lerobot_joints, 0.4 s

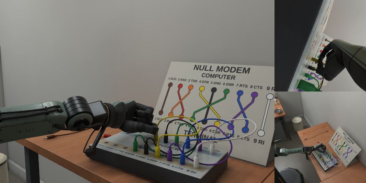R joints 70 1 91 33 -15 -112, 295 -597 82, -16 -95 -27, 98 -18 4, 0, tips 23 47 129, 27 63 131, 8 53 79, -13 49 71. Torso joints 695. Base. Camera -465 -399 326, 97 -17 -17, -17 -99 0
{"j1.pos": 70.3, "j2.pos": 0.9, "j3.pos": 91.0, "j4.pos": 32.6, "j5.pos": -15.4, "j6.pos": -111.6, "grip.pos": 0, "thumb_x.pos": 22.5, "thumb_y.pos": 47.4, "thumb_z.pos": 129.2, "index_x.pos": 26.9, "index_y.pos": 62.9, "index_z.pos": 131.0, "middle_x.pos": 8.4, "middle_y.pos": 52.8, "middle_z.pos": 79.4, "ring_x.pos": -13.2, "ring_y.pos": 49.5, "ring_z.pos": 71.3, "t1.pos": 694.8, "forward.pos": 0.0, "left.pos": 0.0, "turn_left.pos": 0.0}

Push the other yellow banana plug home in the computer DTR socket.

{"j1.pos": 70.2, "j2.pos": 0.8, "j3.pos": 91.4, "j4.pos": 30.8, "j5.pos": -16.3, "j6.pos": -109.9, "grip.pos": 0, "thumb_x.pos": 22.2, "thumb_y.pos": 46.3, "thumb_z.pos": 128.4, "index_x.pos": 24.2, "index_y.pos": 65.7, "index_z.pos": 130.3, "middle_x.pos": 8.4, "middle_y.pos": 52.8, "middle_z.pos": 83.4, "ring_x.pos": -13.2, "ring_y.pos": 49.0, "ring_z.pos": 76.3, "t1.pos": 694.1, "forward.pos": -0.1, "left.pos": 0.0, "turn_left.pos": 0.0}
